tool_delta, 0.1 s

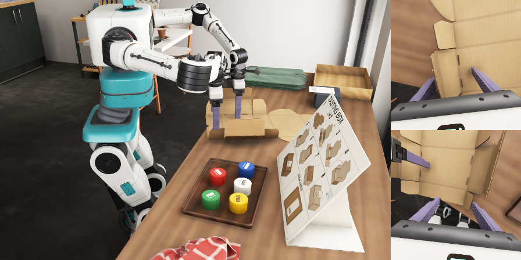R 71 596 1236, 3 97 24, 3 24 -97, 100. L 180 667 1456, 1 100 6, 2 6 -100, 99. Base. Camera 685, -1 47 88, 100 1 0

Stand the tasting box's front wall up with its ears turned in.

R502471503517500500499 L499500511503499499501
